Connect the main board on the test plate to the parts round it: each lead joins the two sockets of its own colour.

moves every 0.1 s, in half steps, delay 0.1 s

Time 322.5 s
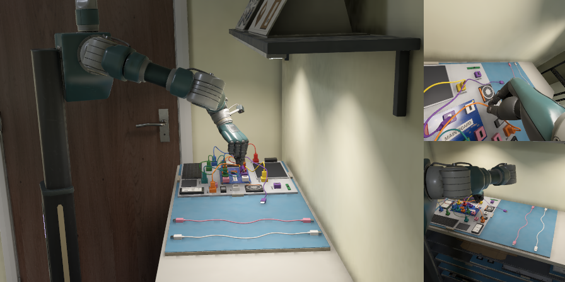C513 R517615692500600500563500422000t518540626i520552626m507544568r490541560l479540555e491546634

R457442512500460500500m500500497r500501497l500501498e503464473
R451452514500460500500m500500497l500501498
R445464517500460500500r500501498
R441474518499462501500m500501498l500501499
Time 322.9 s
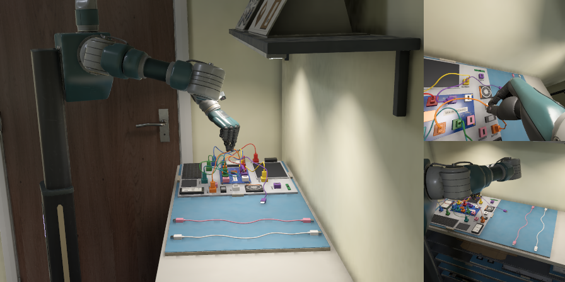C513 R508604694500600500582500443000t518540626i520552626m507544564r490542557l478541552e491539629

R439484519499462501500r500501499l500501499
R437494519500460500500
R435502521500460500500
R434512519500460500500e500502503
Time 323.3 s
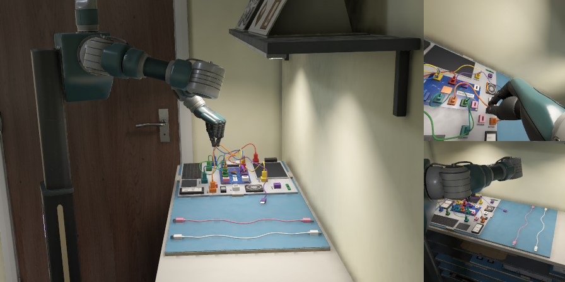C513 R496601698501600500595499469000t518540626i520552626m507545563r490543556l478542551e491537627

R435520521500460500500e501504507
R435532521501460501500
R437542519501462501500
R444548515500470500500
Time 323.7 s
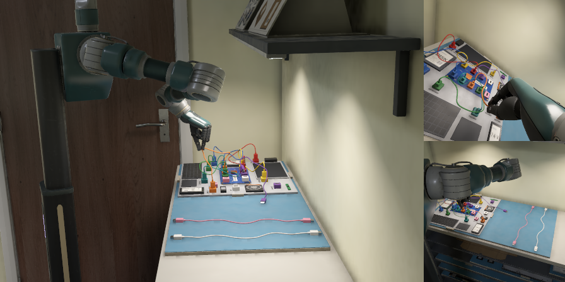C513 R483606702500600500600500497000t518540626i520552626m507545563r490543556l478542551e491539629

R454548514500480500500
R467544511500490500500e496526517
R477538507e496520514
R486526505
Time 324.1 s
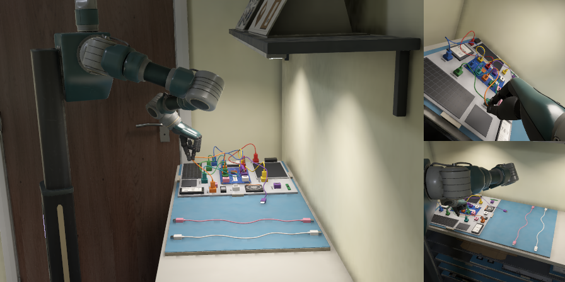C513 R475616704500600500599500510000t518540626i520552626m507545563r490543556l478542551e490546633

hold
hold
hold
R497502497
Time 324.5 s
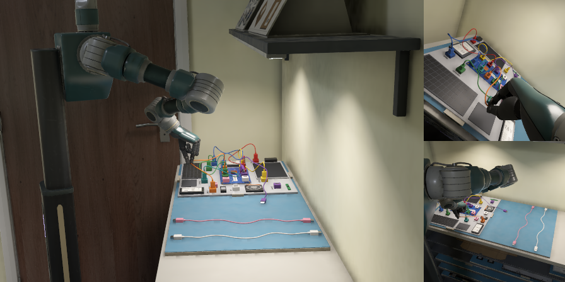C513 R474618704500600500599500510000t518540626i520552626m507545563r490543556l478542551e490548634

R498506491
R496508490t498511496i498490496m500499503r500499502l500499501
R498504491t498499498i497502499m500499506r500498506l501499503
R499492496t498490499i497512500m500498508l501497506
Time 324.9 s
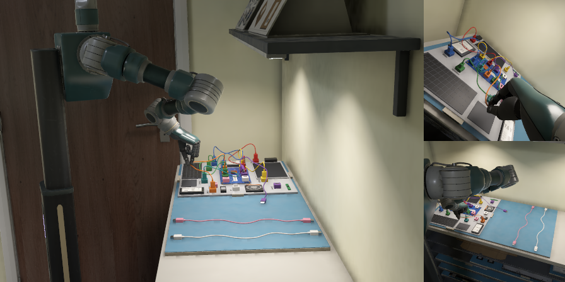C513 R474619703500600500599500510000t516540626i518552626m507544564r490542557l478541551e490548633

R499480501t499489499i497513499m500499508l501498507
R497468503t500489499i497512499m499500506r500500502
R499460501t500499500i499501500m500500502r500500502
R500454500499500501500t500497500i500502500m500501501r500500502e509468498
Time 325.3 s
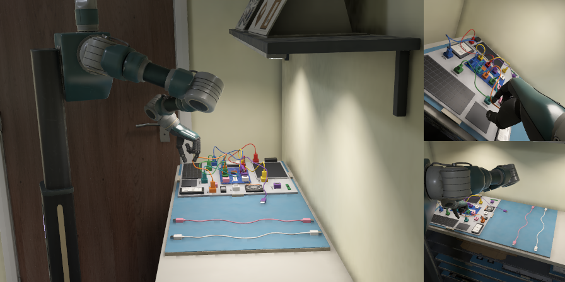C513 R474615702500600500599500510010t515529624i515565625m506543573r490541562l479539559e490547632

R504448502496498501500r500500502l500500501
R519430507490492504500r500500502
R538418512484488503500t500499500
R560426516480486505500r500500501
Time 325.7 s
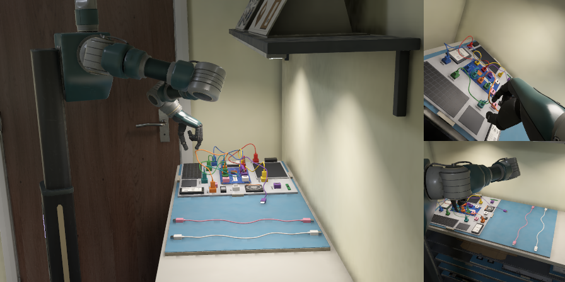C513 R477602703499600496599502514013t515527624i515566625m507544574r490540565l479539560e492539631

R580446517477484507500e507434496
R592468519477482507500e506442500
R598484519476482506500
R599496521474480504500
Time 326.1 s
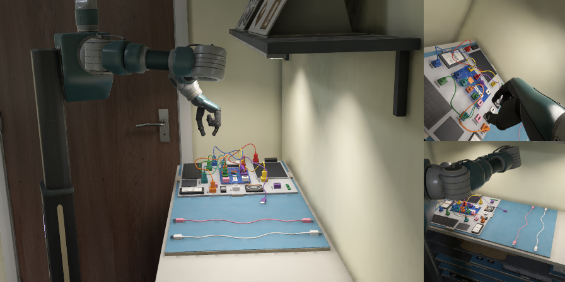C513 R494592705496598480596510525013t515527624i515566625m507544574r490540565l479539560e494526631

R601500525473480503500
R597500531474480501500
R592506533474482501500e510488559
R568534531476482500500
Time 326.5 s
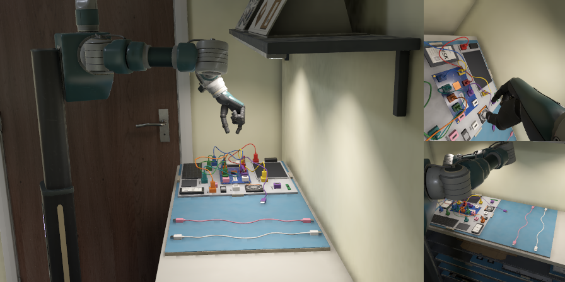C513 R516592710497592461592518535013t515527624i515566625m507544574r490540566l479539560e496522638

R541566528477482499500
R516586518480484499500
R504588510485486498500
R498578504490492498500e495538534
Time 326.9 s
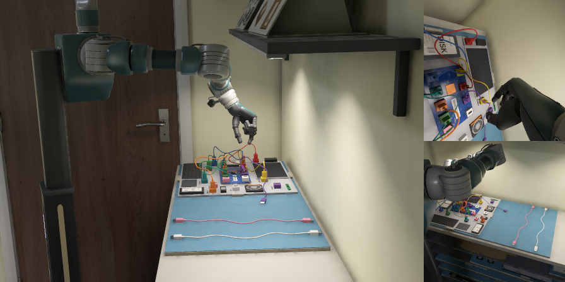C513 R524606714501585447587525542013t515527624i515566625m507544574r490540566l479539560e497526651

R497562503496496498500
R497544503499498499500
R496532501
R497514500
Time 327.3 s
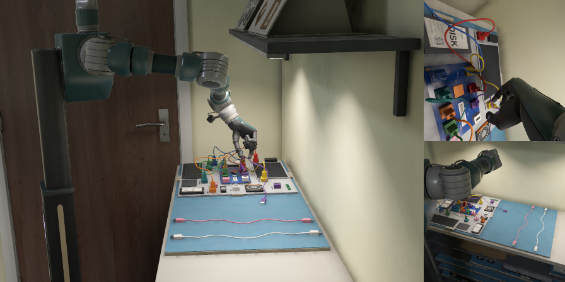C513 R525618715503583444586527544013t515527624i515566625m507544574r490540566l479539560e496533656

R497504500
hold
hold
hold
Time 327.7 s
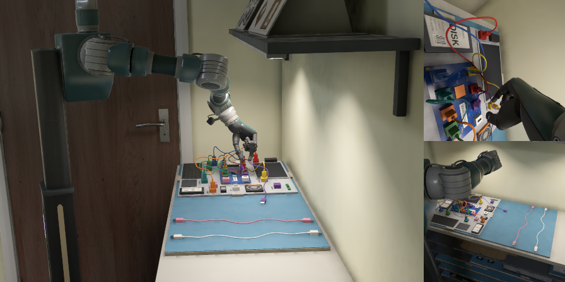C513 R525619715503583444586526544013t515527624i515566625m507544574r490540566l479539560e496534657

hold
hold
R494506508496506501500t500501500i500501500
R489514515493510504500t500506499i500496499m500500499l500500499
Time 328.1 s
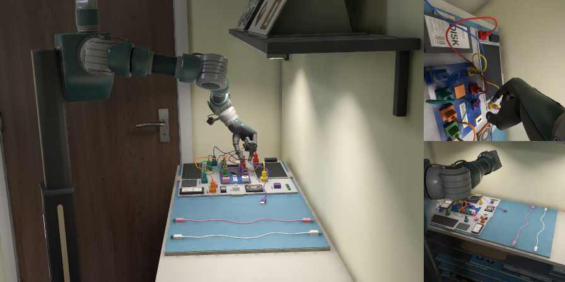C513 R525619715503583444586526544013t515527624i515566625m507544574r490540566l479539560e496534657

R485522522488516505500t500502500i500499500m499500500l501500500
R485526522488518505500t500502500
R484528515490514504500t501505499i501496499m500500499r500500499l500500499
R487524504t500499500i499501500m500500501r500500501l499500500
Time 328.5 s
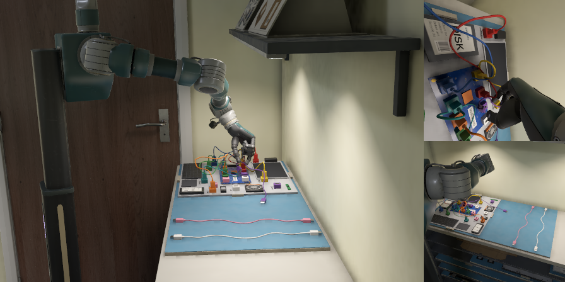C513 R522624719493578438589533531009t515530624i516565625m506544574r490540566l479539560e494539666

R492518497t500503499i500497499m500499500r499500500l500500499
R496510496t500497501i499502501m500500501r500500501l500500501
R497504497t500501500
Rt500505499i500497499m500500498r500500499l500500499
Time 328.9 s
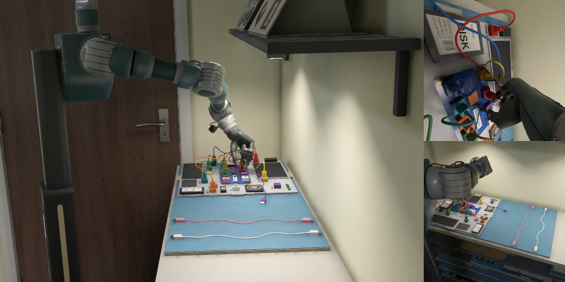C513 R521628718492577437589533530007t515531624i515564625m506543574r490540566l479539559e493542668

Rt500501500i500499500m500500501r499500500l501500500
Rt500503501i500497501m500500501
Ri500504501r500500501l500500501
Rt500503500i500503500
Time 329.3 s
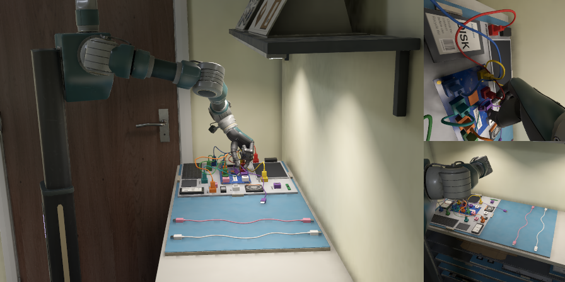C513 R521628718492577437589533530004t515534624i515563626m506543574r490540566l479539559e493542668

Rt500505500
Rt500505500
Rt500504500
Rt500505500
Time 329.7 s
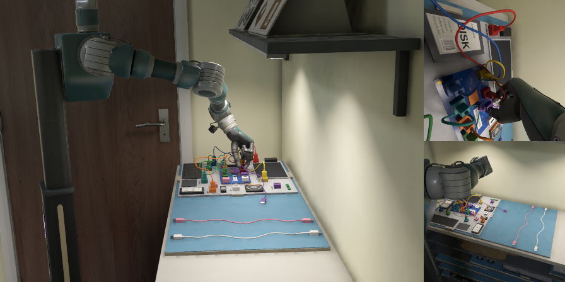C513 R521628718492577437589533530001t515539625i515566625m506544575r490540566l478539560e493542668

Rt500502499i500499500
Rt500506498i500494499m500500498r500500499l501500499
Rt500501500i500496500m500500499r500500499l501500500
Rt500501501i500497501r500499500
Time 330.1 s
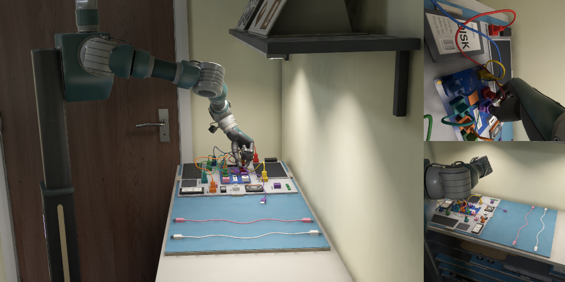C513 R521628718492577437589533530000t515544623i515563625m506544574r490540566l479539559e493542668

Rt500501501i500502500m500500501r500500501
Rt500503500i500502500
Ri500497500
Rt500503498i501492499m500500499r500500499l500500499
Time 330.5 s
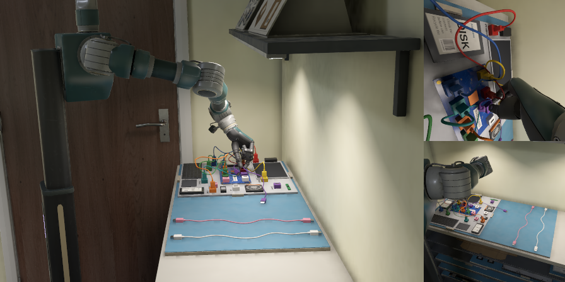C513 R521628718492577437589533530000t515545624i515564625m506544574r490540567l479539560e493542668

Rt501506497i502488497m500500497r500500497l500500498
Rt501507497i502488497l501500497
Rt501508497i502488497m500500497r500500497
Ri502488496m500500497r500500497l501501497
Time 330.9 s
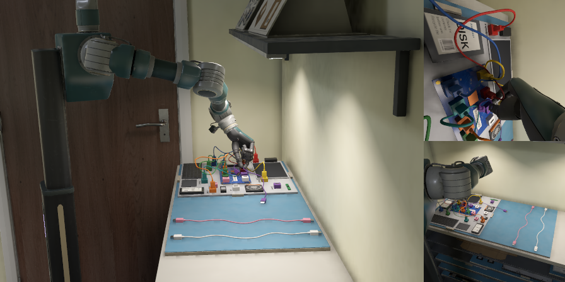C513 R521628718492577437589533530000t516546624i516561626m506544572r490540564l479539557e493542668

Rm500500497r500500497
Rt500509496m500500497r500500497l500500498
R493500501500500500500m500500497r500500497l500500498
Rm500500497l500500498
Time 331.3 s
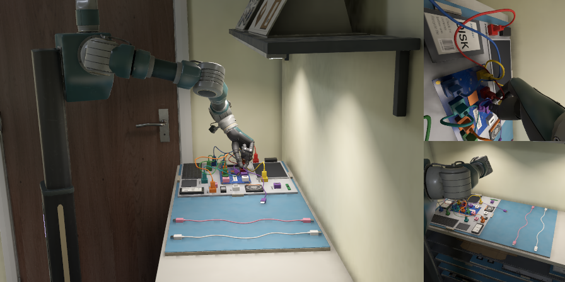C513 R521628718492577437590533530000t516546623i516561625m507544568r490540561l479539555e493542668

Rm500500497r500501497l500501498
R496498501m500500497l500501498
R496496501
R494486500m500501498r499501499l500501499
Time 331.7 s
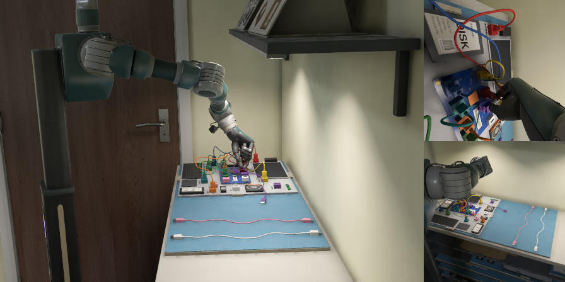C513 R521628718492577437590533529000t516546623i516561625m507544564r490541557l479540552e493542668

R495472497500500500500l500501499
R494446487r500501499e511466474
R493428471504502499500t500506498i501492497r500501499e517450453
R491422454511504498500t499503499i500495498m500500501r500501500l500500501e518444427
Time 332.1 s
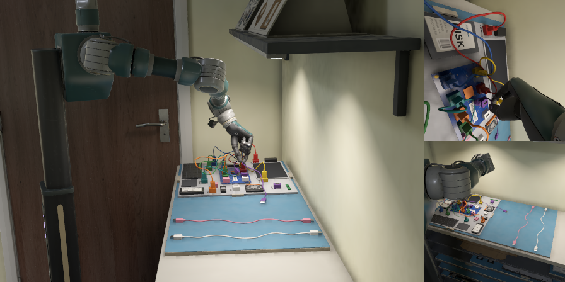C513 R520620716492577437590533530000t516546623i516560625m507545563r490542557l478542551e494538665

R488428441519506497500t500504499i501493498m500499502r500501501
R485436433521508497500t500505499i501492498
R483446427524510497500t500506498i501491498
R480456421526510496500t500507497i501489497m500501499r500500499l501500499
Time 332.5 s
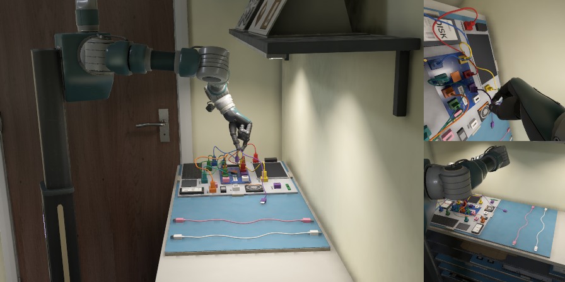C513 R518606703492586449592527530000t516546624i516561626m507544564r490543557l478542552e496528646

R478460418527510494500t500506498i501490497
R475468415527510494500t500505498i501492497
R474474414527510494500t500503499i501495498m500500501r500500501l500500501e443488368
R472482412527510494500m500499502e430488372
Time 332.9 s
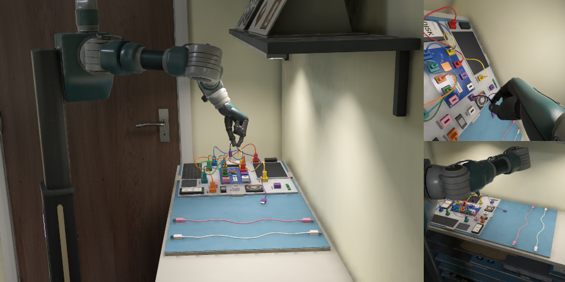C513 R514599687493594468595517527000t516546624i515561625m507545563r490542556l479541551e490524619

R469488412527510494500r500500502l500499502
R468494410526510493500m500499502
R468498410523510493500
R467504412523508493500r500499501
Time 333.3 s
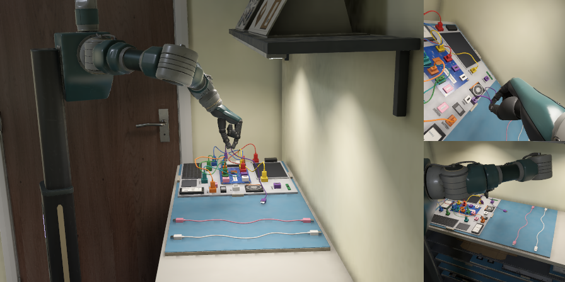C513 R508596668496599487597506523000t516546624i516561625m507544566r490542558l478541553e473523593

R465510416520508495500l501500501
R466514426513506496500
R472514439506502497500
R480514456
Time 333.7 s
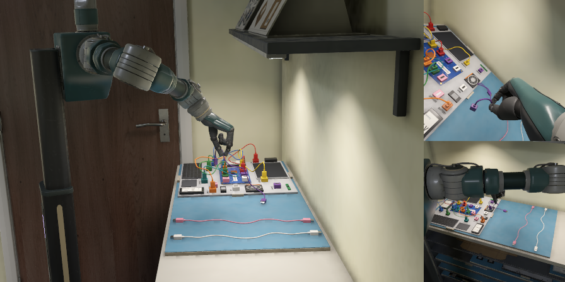C513 R501598652500600500598500518000t516546624i516561625m507544566r490541559l479541554e450522576

R485512468
R490508482
hold
hold
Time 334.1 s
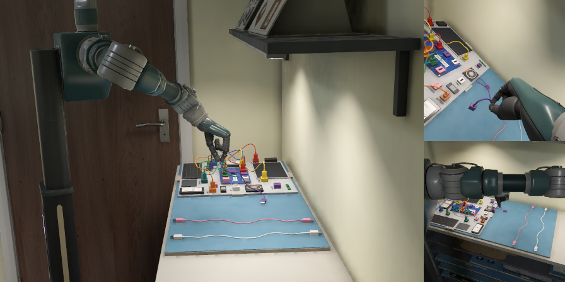C513 R499601646500600500598500519000t516546624i516561625m507544566r490541559l479541554e441521573

hold
hold
hold
hold
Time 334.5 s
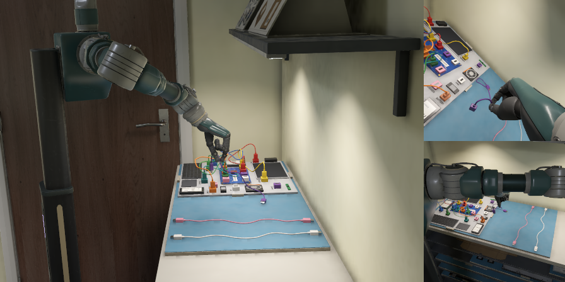C513 R499601646500600500598500519000t516546624i516561625m507544566r490541559l479541554e441521573

hold
R486510491500504500500
R474524480500508500500
R466538471500514500500
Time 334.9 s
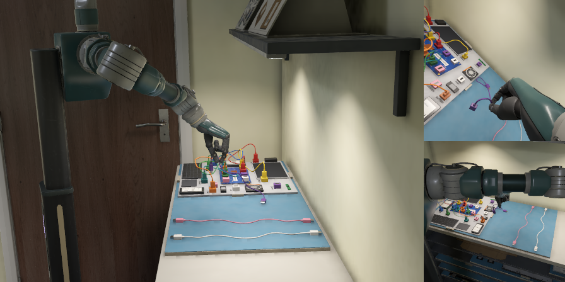C513 R498602645500600500599500517000t516546624i516561625m507544566r490541559l479541554e441521572

R466546471500516500500
R467552473500518500500
R471556477500520500500
R477558480500520500500
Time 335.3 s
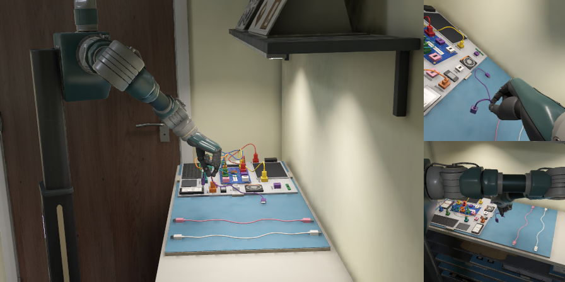C513 R491612639500600500600500505000t516546624i516561625m507544566r490541559l479541554e439521572

R481558488500516500500
R486550491499512499500
R492538497499508499500
R501526501
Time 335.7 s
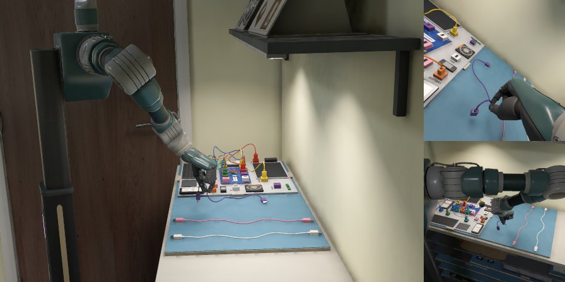C513 R488624636500600500600500494000t516546624i516561625m507544566r490541559l479541554e446523574

R508518506500502500500
R517516507
R522516507
R525516507
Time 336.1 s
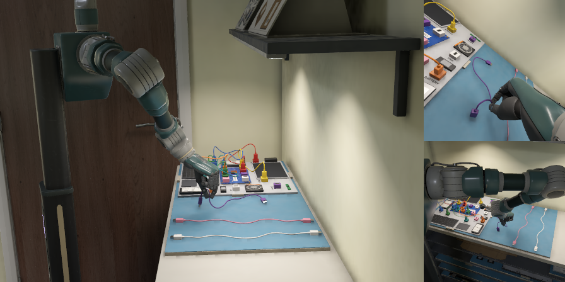C513 R491628637500600500600500492000t516546624i516561625m507544566r490541559l479541554e451526577

R526514509
R526512509
R525512507
R521510505
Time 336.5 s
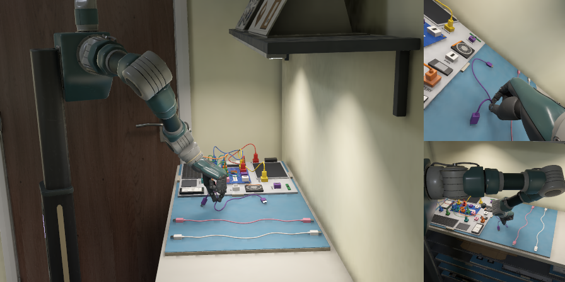C513 R497631638500600500600500492000t516546624i516561625m507544566r490541559l479541554e455528580

R517508504t500502499m500500501
Rt500497500i501497499m500500502r500500502l500500501
Rt500488501i500502500m500498504r500499504l500500502
Rt499482501i499505500m499500507r500499505
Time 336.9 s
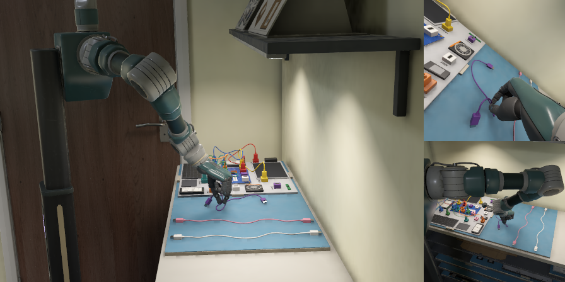C513 R500633638500600500600500492000t516545623i516560625m507543567r490541560l479540555e458529581

Rt499484501i499506501r500499505l500500502
Ri499504500r500500502
Rr500500502l500500502
Rt500499500
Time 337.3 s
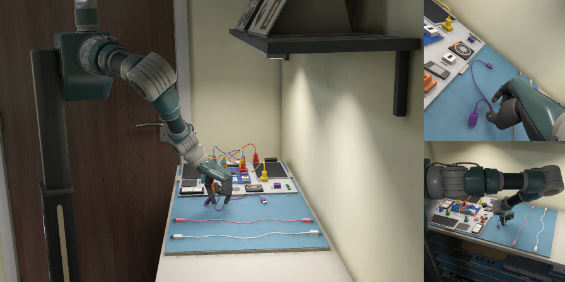C513 R500633638500600500600500492012t515527625i515566626m506543574r490540565l479540557e458529581

R499496501
R499488501l500499502
R497474503
R491454502
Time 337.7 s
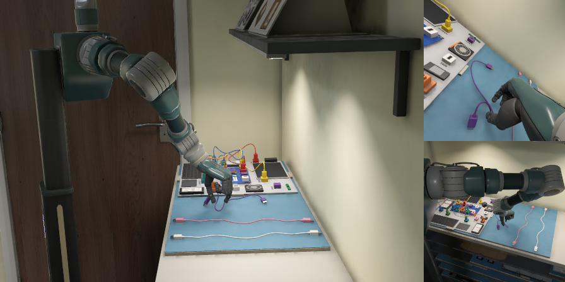C513 R500631638500600500600500492013t515527625i515566625m506544574r490540566l478540559e457529581

R487442501
R482442500
R480450502
R484470501
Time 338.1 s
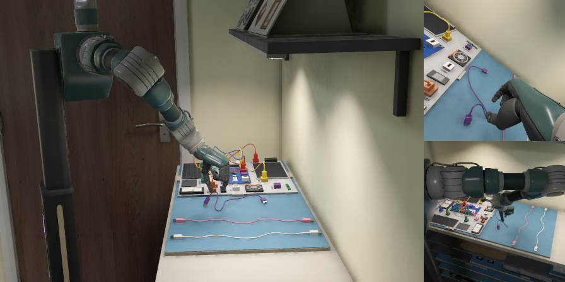C513 R497620638500600500600500492013t515527625i515566625m506544574r490540567l478539560e451525577

hold
hold
hold
hold
